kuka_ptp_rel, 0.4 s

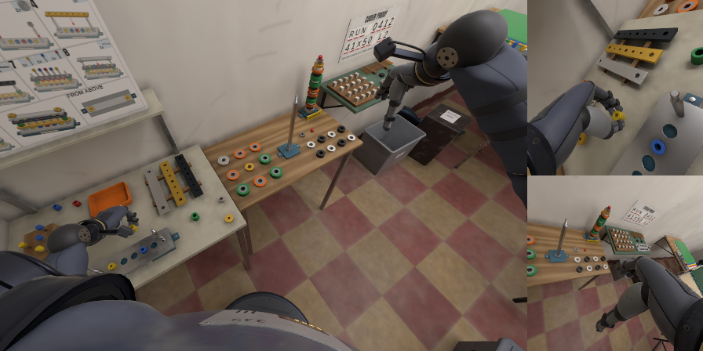R joints 66 38 -46 103 -133 97 -136, 599 -198 1188, 0 0 -100, 100 0 0, 96, tips 15 -12 123, 21 106 124, 4 106 125, -13 107 122, -28 104 102. L joints -29 13 39 114 35 -60 -14, 299 484 855, 0 0 -100, -96 -29 0, 12, tips 15 -33 125, 24 -60 126, 6 -60 125, -9 -40 59, -21 -40 53. Torso joints 820. Base. Camera 121 13 1521, 57 10 -82, 18 -98 0

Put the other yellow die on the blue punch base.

R: PTP_REL {A1 0.00, A2 -0.02, A3 0.00, A4 -0.16, A5 0.01, A6 -0.08, A7 -0.10}
L: PTP_REL {A1 -10.47, A2 -3.64, A3 -10.46, A4 9.98, A5 -14.11, A6 6.36, A7 18.06}
L: GRIP(0.0)
L: SET_ring({ring_x -0.4, ring_y -0.8, ring_z -1.0})
L: SET_little({little_x -0.3, little_y -1.0, little_z -1.2})
